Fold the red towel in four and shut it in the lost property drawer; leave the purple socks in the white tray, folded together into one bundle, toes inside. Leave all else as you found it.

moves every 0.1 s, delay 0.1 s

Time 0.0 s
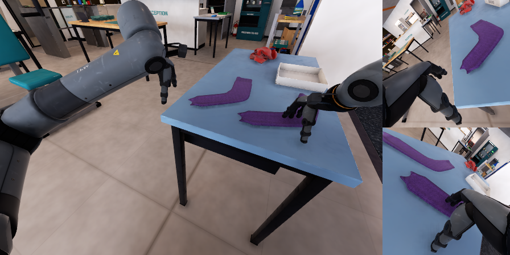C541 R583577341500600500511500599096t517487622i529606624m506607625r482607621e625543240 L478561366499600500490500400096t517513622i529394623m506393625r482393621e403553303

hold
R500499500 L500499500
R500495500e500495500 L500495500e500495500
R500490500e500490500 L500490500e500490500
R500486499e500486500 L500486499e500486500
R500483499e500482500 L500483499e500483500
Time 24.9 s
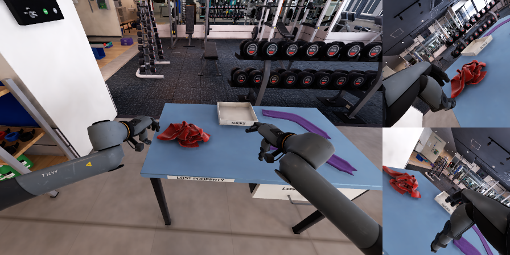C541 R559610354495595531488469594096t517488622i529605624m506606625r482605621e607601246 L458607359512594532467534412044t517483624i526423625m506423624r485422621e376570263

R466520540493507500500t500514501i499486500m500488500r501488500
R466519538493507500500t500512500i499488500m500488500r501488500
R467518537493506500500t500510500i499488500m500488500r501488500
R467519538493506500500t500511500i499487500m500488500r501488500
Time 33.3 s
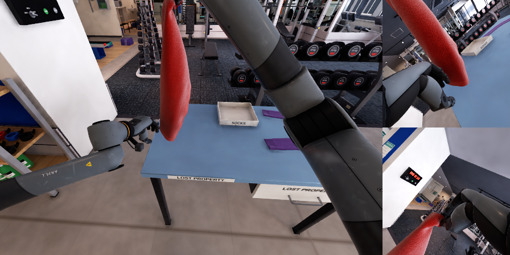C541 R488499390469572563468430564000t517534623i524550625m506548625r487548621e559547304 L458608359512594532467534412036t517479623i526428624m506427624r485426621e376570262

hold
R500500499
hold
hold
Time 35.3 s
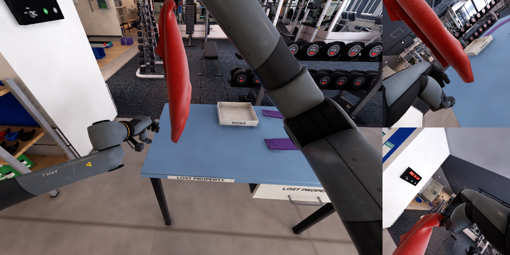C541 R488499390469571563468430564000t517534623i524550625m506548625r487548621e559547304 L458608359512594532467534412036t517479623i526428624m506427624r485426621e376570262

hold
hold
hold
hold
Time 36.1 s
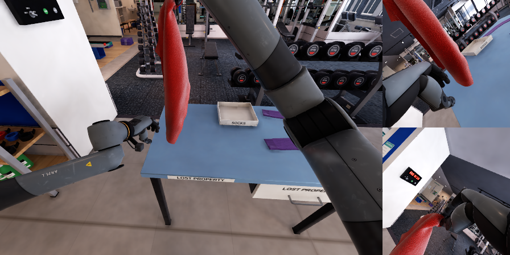C541 R488499390469571563468430564000t517534623i524550625m506548625r487548621e559547304 L458608359512594532467534412036t517479623i526428624m506427624r485426621e376570262

hold
hold
hold
hold
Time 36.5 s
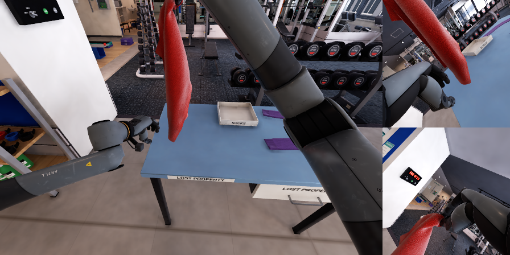C541 R488499390469571563468430564000t517534623i524550625m506548625r487548621e559547304 L458608359512594532467534412036t517479623i526428624m506427624r485426621e376570262

hold
hold
hold
hold
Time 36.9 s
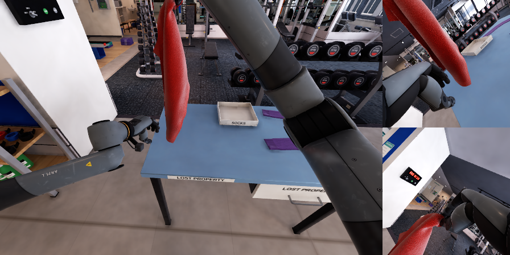C541 R488499390469571563468430564000t517534623i524550625m506548625r487548621e559547304 L458608359512594532467534412036t517479623i526428624m506427624r485426621e376570262

hold
hold
hold
hold
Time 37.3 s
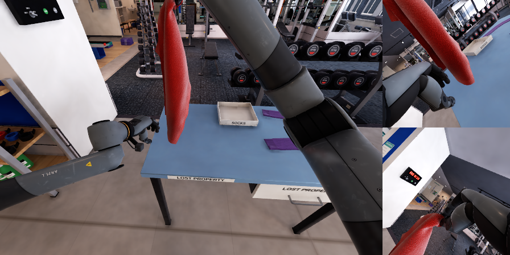C541 R488499390469571563468430564000t517534623i524550625m506548625r487548621e559547304 L458608359512594532467534412036t517479623i526428624m506427624r485426621e376570262

R512516503498501499500
R524533507496502498500
R531541510495503498500
R532539509495503498500
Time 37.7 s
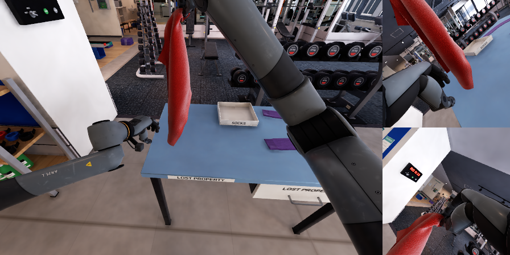C541 R497511392473575560469434568000t517534623i524550625m506548625r487548621e565555303 L458608359512594532467534412036t517479623i526428624m506427624r485426621e376570262

R532537506495503498500
R534533503495503498500
R538530500495503498500
R541528499495503498500e527514489
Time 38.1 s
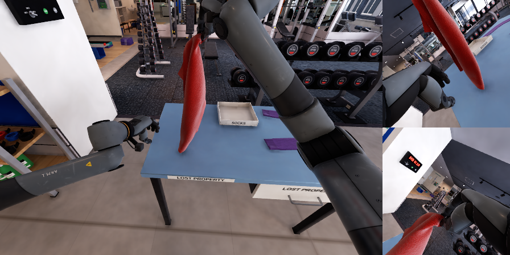C541 R512526394477580556470440574000t516534623i524550625m506548625r487548621e574564300 L458608359512594532467534412036t517479623i526428624m506427624r485426621e376570262

R542527499495503498500
R543527498495503498500
R542526497494503498500
R543524497494504498500
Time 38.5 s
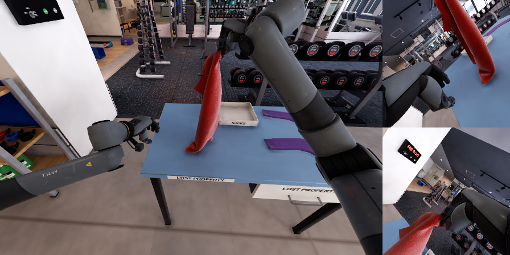C541 R531538393482584551472446580000t516534623i524550625m506548625r487548621e585571294 L458608359512594532467534412036t517479623i526428624m506427624r485426621e376570262

R545520498496504498500
R546518498496504499500
R547516497496505499500
R547515497496505499500
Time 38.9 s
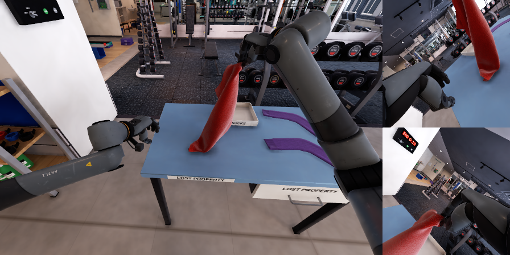C541 R551547391487588546477452584000t516534623i524550625m506548625r487548621e594575287 L458608359512594532467534412036t517479623i526428624m506427624r485426621e376570262

R547514498496504499500
R544514498496504499500
R527508498
R509502499
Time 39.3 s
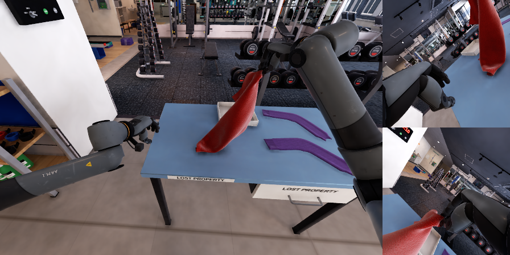C541 R568552390490590543481456588000t516534623i524550625m506548625r487548621e600576282 L458608359512594532467534412036t517479623i526428624m506427624r485426621e376570262

hold
hold
hold
hold
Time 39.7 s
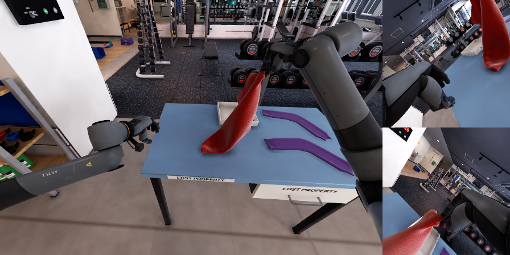C541 R568552390490590543480456588000t516534623i524550625m506548625r487548621e600576282 L458608359512594532467534412036t517479623i526428624m506427624r485426621e376570262

hold
hold
hold
hold
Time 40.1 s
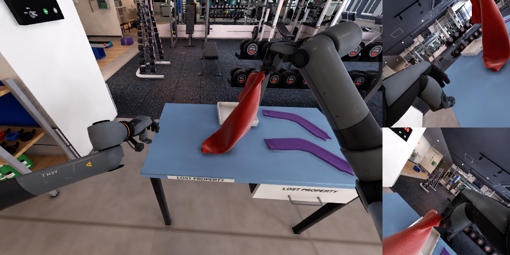C541 R568552390490590543481456588000t516534623i524550625m506548625r487548621e600576282 L458608359512594532467534412036t517479623i526428624m506427624r485426621e376570262

hold
hold
hold
hold
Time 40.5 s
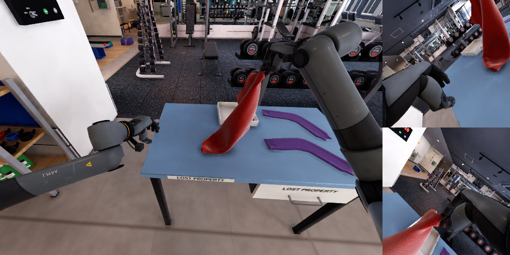C541 R568552390490590543481456588000t516534623i524550625m506548625r487548621e600576282 L458608359512594532467534412036t517479623i526428624m506427624r485426621e376570262

hold
hold
hold
hold
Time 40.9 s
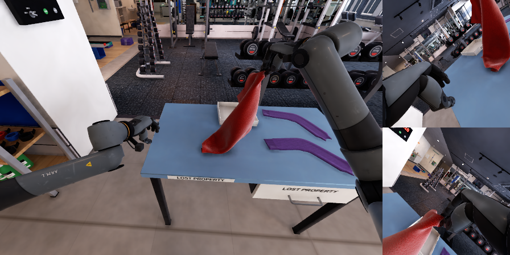C541 R568552390490590543481456588000t516534623i524550625m506548625r487548621e600576282 L458608359512594532467534412036t517479623i526428624m506427624r485426621e376570262

hold
L519508507497498501500t500498500r500501500
L539517514493495501500t500494499i500502500m500501500
L550520517492495501500t500498500i500500501m500501500r500501500
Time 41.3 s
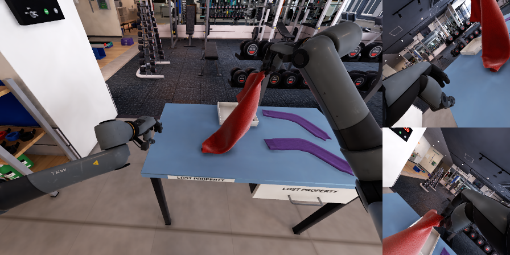C541 R568552390490590543480456588000t516534623i524550625m506548625r487548621e600576282 L466611362510595528470530409033t517477623i526428624m506427624r485427621e383578271

L550520517492495502500t500501500
L549519516493495502500
L548519515493495502500
L548519515493495502500
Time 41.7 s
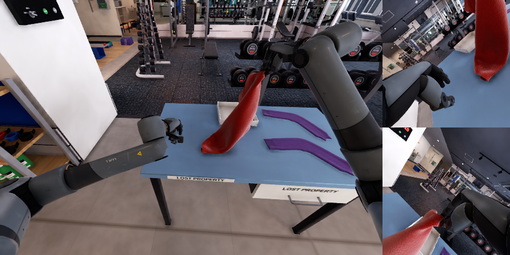C541 R568552390490590543481456588000t516534623i524550625m506548625r487548621e600576282 L486620369505598517476518405034t517478623i526428625m506428624r485427621e402589289

L548519515493495502500
L548520516492495502500
L547520516492495501500e553499523
L547520515493495501500e555495520
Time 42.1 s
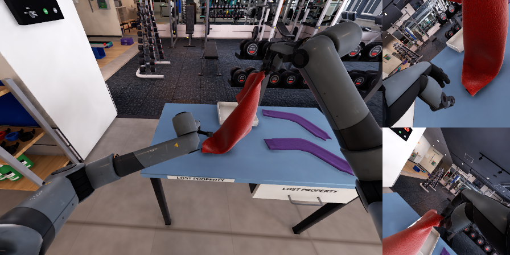C541 R568552390490590543481456588000t516534623i524550625m506548625r487548621e600576282 L507629376501600506483506402034t517478623i526428625m506428624r485427621e426591300

L544518514494495501500
L527511509496497501500
L509504503499499500500
hold
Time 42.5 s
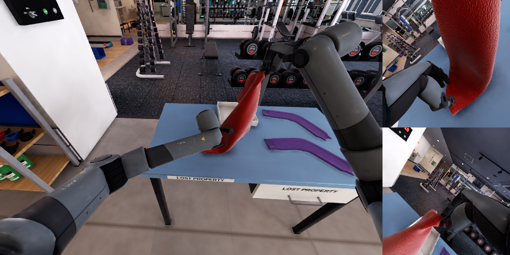C541 R568553390490590543481456588000t516534623i524550625m506548625r487548621e599576282 L519634380499600499488499401034t517478623i526428625m506428624r485427621e441590304

hold
hold
hold
hold
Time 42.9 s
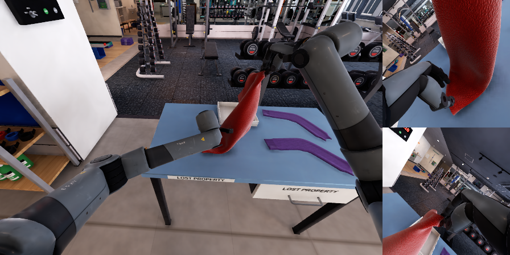C541 R568552390490590543481456588000t516534623i524550625m506548625r487548621e600576282 L519634380500600500488500401034t517478623i526428625m506428624r485427621e441590304

hold
hold
hold
hold
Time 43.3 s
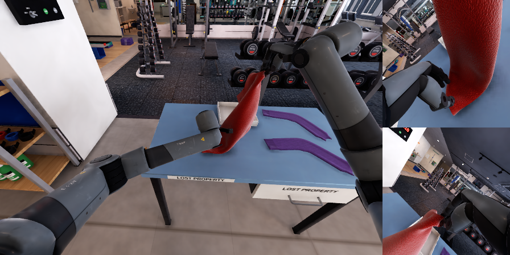C541 R568552390490590543481456588000t516534623i524550625m506548625r487548621e600576282 L519634380500600500488500401034t517478623i526428625m506428624r485427621e441590304

hold
hold
hold
hold
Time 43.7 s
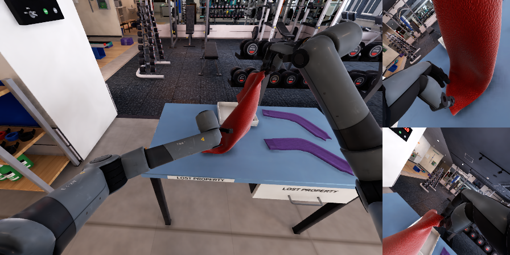C541 R568552390490590543481456588000t516534623i524550625m506548625r487548621e600576282 L519634380500600500488500401034t517478623i526428625m506428624r485427621e441590304

hold
hold
hold
hold
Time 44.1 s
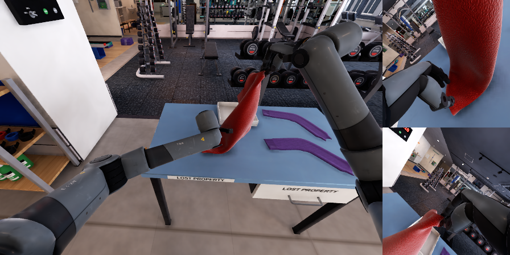C541 R568552390490590543481456588000t516534623i524550625m506548625r487548621e600576282 L519634380500600500488500401034t517478623i526428625m506428624r485427621e441590304

hold
hold
hold
hold
hold
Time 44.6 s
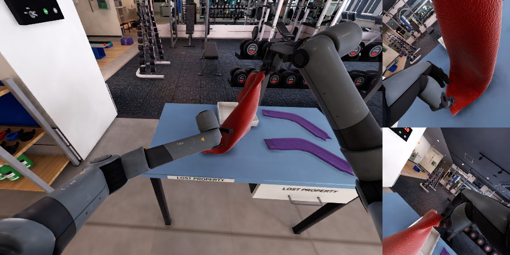C541 R568552390490590543481456588000t516534623i524550625m506548625r487548621e600576282 L519634380500600500488500401034t517478623i526428625m506428624r485427621e441590304

hold
hold
hold
hold
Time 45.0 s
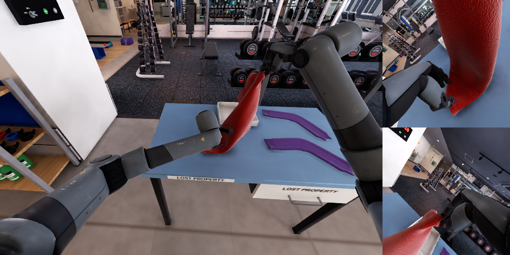C541 R568552390490590543481456588000t516534623i524550625m506548625r487548621e600576282 L519634380500600500488500401034t517478623i526428625m506428624r485427621e441590304

hold
L498512500
L497524500
L496528500
L497525500
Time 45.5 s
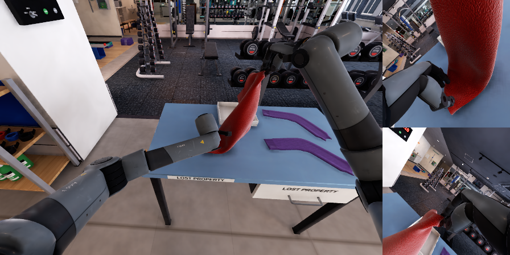C541 R568552390490590543481456588000t516534623i524550625m506548625r487548621e600576282 L518641380500600500488500401034t517478623i526428625m506428624r485427621e441593303

L499519500
L500512500
Li500500499
hold
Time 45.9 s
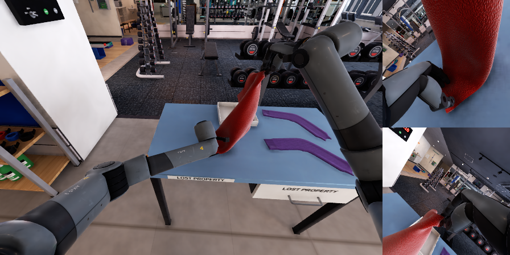C541 R568552390490590543480456588000t516534623i524550625m506548625r487548621e600576283 L518646381500600500488500401034t517478623i526428625m506428624r485427621e442594302

L499509500t500500501
Lm500500501
Lt501498500r500505500
Lt501489498i500505499m500503499r501506500
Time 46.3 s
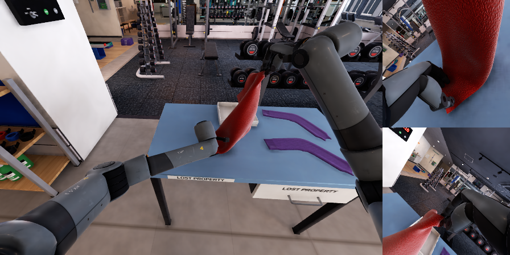C541 R568552390490590543481456588000t516534623i524550625m506548625r487548621e600576282 L518646381500600500488500401034t516478624i526428624m506428624r485428621e442594302

Lt502477494i499512498m500506498
Lt504467488i499518495m500510497
Lt504472489i499517495m500509498r500502500
Li499513496m500508498r500504500
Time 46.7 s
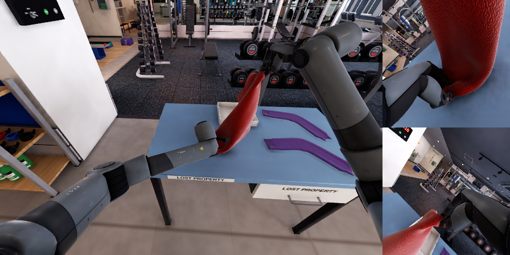C541 R568552390490590543481456588000t516534623i524550625m506548625r487548621e600576282 L518647381500600500488500401003t518456618i525438622m506435622r486434621e442594302

Lm500507499r500504500
Lt502484493i499514496m500507499r500504500
Lt502483492i499515495m500508498r500503500
Lt502482492i499516495m500508498r500503500
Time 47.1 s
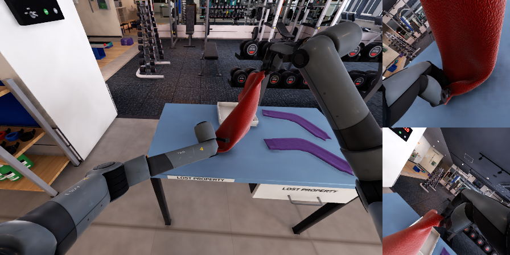C541 R568552390490590543481456588000t516534623i524550625m506548625r487548621e600576282 L518647381500600501488501401001t518456618i525439623m506437623r486438621e442594302

Lm500509498r500503500
Lt502481491i499517494r500503500
L499506499t502480490m500509497
R501505503499502500500 L494492502i499518493m500509497r500502500
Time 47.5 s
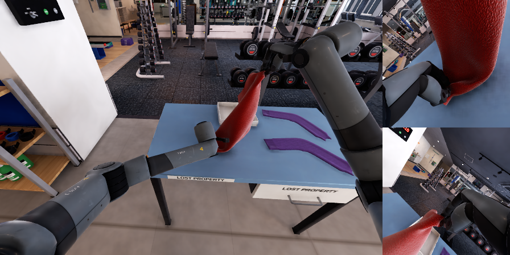C541 R568552390490590543481456588000t516534623i524550625m506548625r487548621e600576282 L518647381500600501488501401001t518456619i525439623m506439623r486442621e442594302

R502510505498503500500 L487473505t503479490e486489506
R502515506498503499500 L482458508500500500500m500509497e481484509
R502518506499503499500 L478453508t503478489i498519493r500501500
R502517504499503500500 L473457510502500500500m500510497r500502500
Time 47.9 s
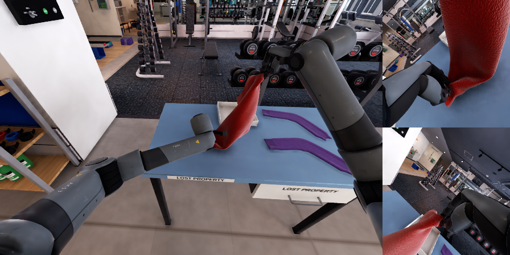C541 R569557392492591541484458589000t516534623i524550625m506548625r487548621e599578281 L512634382500600500488500401000t518456620i525439624m506440624r487443621e434589304

R502513503499504500500 L469461513505500499500t503477488i498520492m500510496
R502511504498504500500 L466466514506500499500i498520492
R501511504498503500500 L463469515506500500500m500510496r500501500
R501511504499503500500 L463469515506500500500t503476488i498521492e473488496
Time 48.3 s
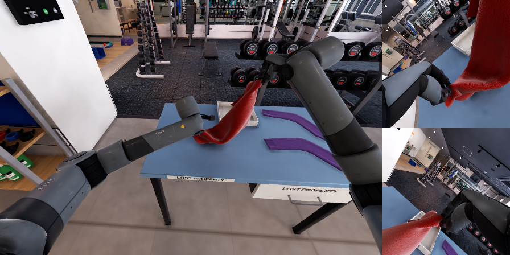C541 R570563394494592540489460591000t516534623i524550625m506548625r487548621e598579282 L498618388501600507488508401000t518456620i525439625m506441624r487445621e423585304

R501513504498503500500 L463469514507500499500r500501500e473487496
R502513504498504500500 L463469515507500499500i498521491m500511495r500501500
R502513504499504499500 L463470515506500499500t503475487i498522491r500502500
R502514505499503499500 L463469515506500499500
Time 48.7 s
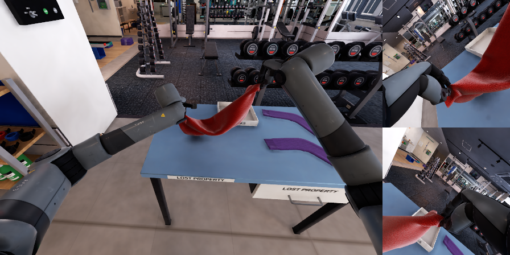C541 R571569396497592538493462592000t516534623i524550625m506548625r487548621e597581282 L482604395502598517488517402000t518456620i525439625m506441624r487446621e413579302

R502514505498503500500 L463469514506500499500
R502513504498503500500 L464469514507500500500
R502513504499503500500 L463469515507500500500t503474486
R502513504499504500500 L463469515506500499500e483484494
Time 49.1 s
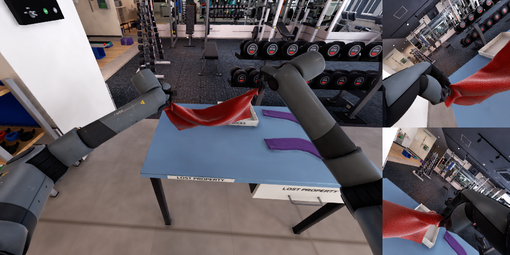C541 R572575398499593536497464593000t516534623i524550625m506548625r487548621e595582282 L466591402503596527488527404000t518456621i525440625m506441624r487448621e405575299

R502514504498504500500 L464470514506500499500m500512495
R501510503 L474478510505499499500i498523490
L489491504
hold
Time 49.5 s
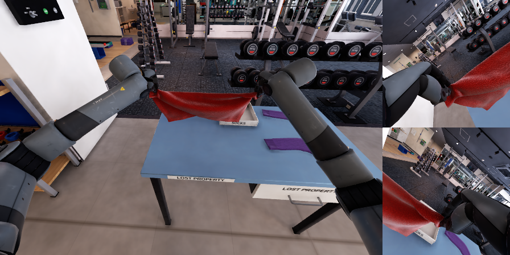C541 R573580399500594534501466594000t516534623i524550625m506548625r487548621e594584282 L454580407504594534489534407000t518456621i525439625m506442625r487448621e400571297

Lr500501500
hold
hold
hold
